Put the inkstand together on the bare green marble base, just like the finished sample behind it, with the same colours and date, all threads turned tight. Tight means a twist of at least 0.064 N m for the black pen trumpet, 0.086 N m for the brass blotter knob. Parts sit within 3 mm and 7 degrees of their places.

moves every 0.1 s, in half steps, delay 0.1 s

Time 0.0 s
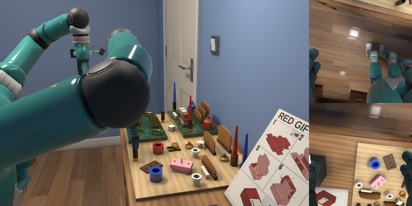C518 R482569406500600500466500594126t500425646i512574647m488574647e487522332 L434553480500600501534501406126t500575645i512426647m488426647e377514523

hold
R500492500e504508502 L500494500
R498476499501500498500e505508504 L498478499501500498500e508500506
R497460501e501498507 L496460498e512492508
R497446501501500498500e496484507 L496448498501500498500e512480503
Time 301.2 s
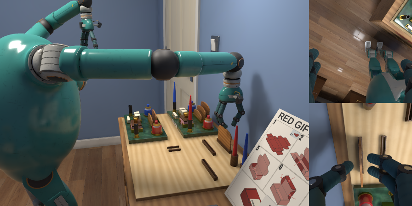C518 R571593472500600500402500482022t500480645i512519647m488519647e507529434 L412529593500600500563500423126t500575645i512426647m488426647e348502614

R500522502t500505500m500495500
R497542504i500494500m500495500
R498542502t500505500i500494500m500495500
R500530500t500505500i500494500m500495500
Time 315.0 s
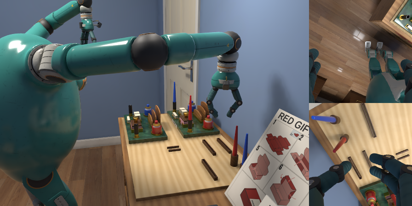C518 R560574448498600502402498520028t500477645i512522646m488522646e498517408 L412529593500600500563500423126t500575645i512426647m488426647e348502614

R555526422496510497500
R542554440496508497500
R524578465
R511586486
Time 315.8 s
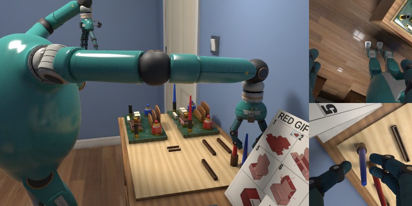C518 R573594429500600500404500529028t500477645i512522646m488522646e501528413 L412529593500600500563500423126t500575645i512426647m488426647e348502614

hold
R500500500
hold
hold
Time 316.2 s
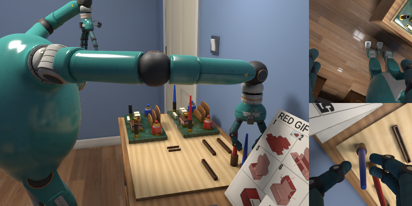C518 R573595429500600500404500529028t500477645i512522646m488522646e501528412 L412529593500600500563500423126t500575645i512426647m488426647e348502614

R500518500t500504500i500497500m500496500
R502534500i500496500
R502538500t500504500i500496500m500496500
R500530500t500504500i500496500m500496500e501508504
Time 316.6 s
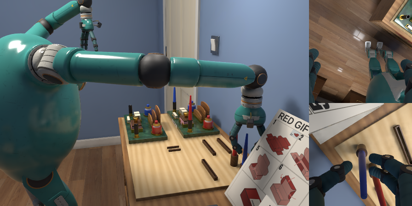C518 R573598429500600500404500529024t500479645i512520646m488520646e501530413 L412529593500600500563500423126t500575645i512426647m488426647e348502614

R500520500t500504500i500496500m500496500e501502504
R500508500t500504500i500496500m500496500
Rt500504500i500496500m500496500
Rt500504500i500496500m500496500
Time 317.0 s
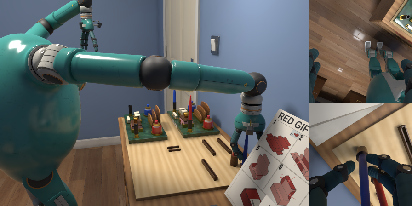C518 R573603429500600500404500529015t500484645i512516646m488516646e501532414 L412529593500600500563500423126t500575645i512426647m488426647e348502614

Rt500504500i500496500m500496500
Rt500504500i500496500m500496500
Rt500504500i500496500m500496500
Rt500504500i500495500m500495500
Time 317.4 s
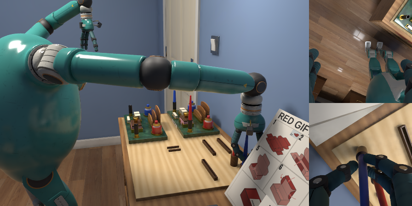C518 R573603429500600500404500529006t500489645i512511646m488511646e501532414 L412529593500600500563500423126t500575645i512426647m488426647e348502614

Rt500501500i500499500m500499500
Rt500503499i500498499m500498499
hold
Rt500505498i500497499m500497499
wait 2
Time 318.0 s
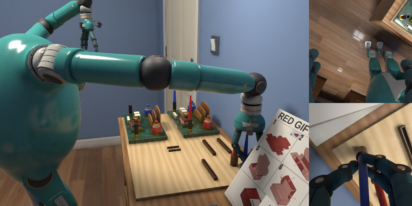C518 R573603429500600500404500529003t500490646i512510647m488510647e501532414 L412529593500600500563500423126t500575645i512426647m488426647e348502614

R500492500
R500482500
R500470500
R500460500
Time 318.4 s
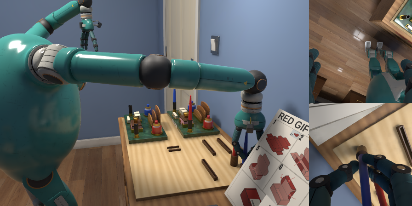C518 R573601429500600500404500529003t500490645i512510647m488510647e501531414 L412529593500600500563500423126t500575645i512426647m488426647e348502614

R500456500
R500458500
R497464506
R489468514
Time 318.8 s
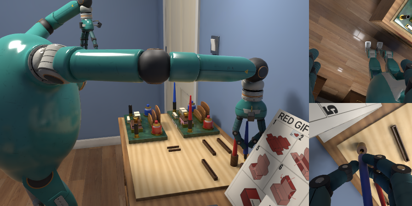C518 R573591429500600500404500529003t500490645i512510647m488510647e501527412 L412529593500600500563500423126t500575645i512426647m488426647e348502614

R472460534
R456450556
R441458575502498500500
R431474588
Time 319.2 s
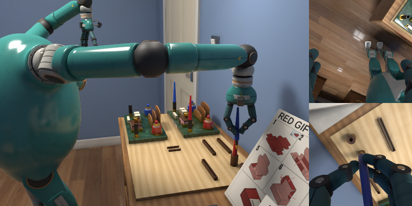C518 R566582438501600500404501529003t500490645i512510647m488510647e498521408 L412529593500600500563500423126t500575645i512426647m488426647e348502614

R426486593500498502500e495482495
R423494597500496502500e499484504
R423496599e506494513
R423498597502498502500
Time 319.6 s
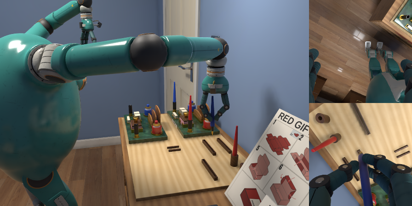C518 R550579459501600500404501526003t500490645i512510647m488510647e497517406 L412529593500600500563500423126t500575645i512426647m488426647e348502614

R423496597502498502500
R425498597500496502500
R425498595
R423496597500498502500
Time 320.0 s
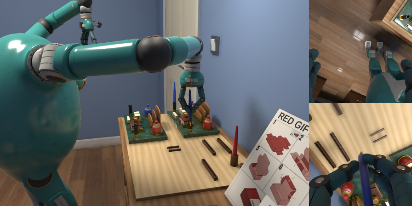C518 R533579481500600500403500524003t500490645i512510647m488510647e500519413 L412529593500600500563500423126t500575645i512426647m488426647e348502614

R423496597502498502500
R425496597502496500500e523510571
R425496595e519508578
R425498595500498502500e516510588
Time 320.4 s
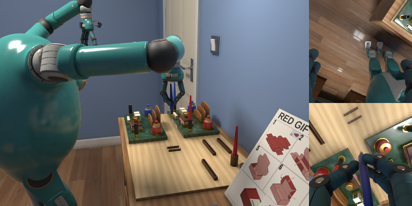C518 R517578502500600500403500522003t500490645i512510647m488510647e505522426 L412530593499600500563500423126t500575645i512426647m488426647e348502614

R425496595500498502500
R425500595500496502500
R425500595
R425500597502498500500
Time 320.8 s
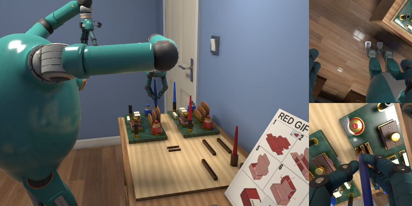C518 R500578523499600500402499520003t500490645i512510647m488510647e508524447 L412529593500600500563500423126t500575645i512426647m488426647e348502614

R425502597
R425504595500498500500t500503499i500496499m500497499e472500605
R423506595500496500500
R425506595
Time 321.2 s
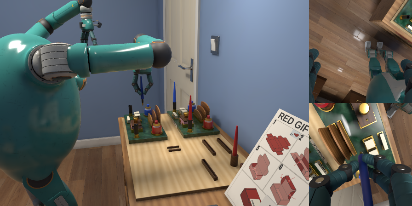C518 R484578545499600500402499519003t500490645i512510647m488510647e504526470 L412529593500600500563501423126t500575645i512426647m488426647e348502614

R431514588502498500500
R443518574502498500500
R464518547
R480518523
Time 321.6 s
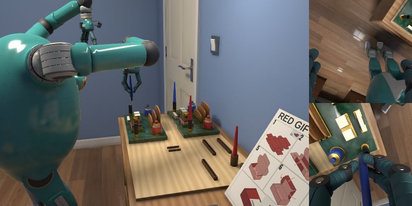C518 R470582562498600500402498517003t500490646i512510647m488509647e494528490 L412529593500600500563500423126t500575645i512426647m488426647e348502614

R494510509
hold
R500500500
hold
hold
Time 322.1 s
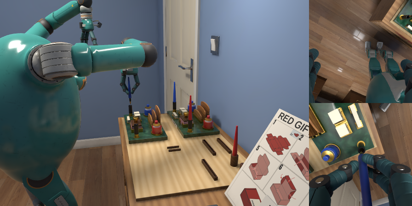C518 R468583565498600500402498517003t500490646i512510647m488509647e492529494 L412529593500600500563500423126t500575645i512426647m488426647e348502614

R500502500500500502500
R500506500497500504500
R500514500
R500520500
R500514500
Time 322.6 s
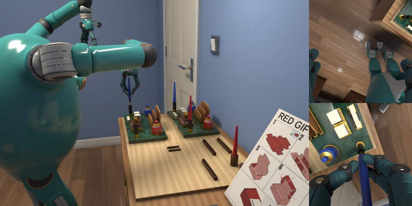C518 R468585564497600499402497517003t500490646i512510647m488509647e491530494 L412529593500600500563500423126t500575645i512426647m488426647e348502614

hold
hold
R500512500501498496500
R500524500501498492500
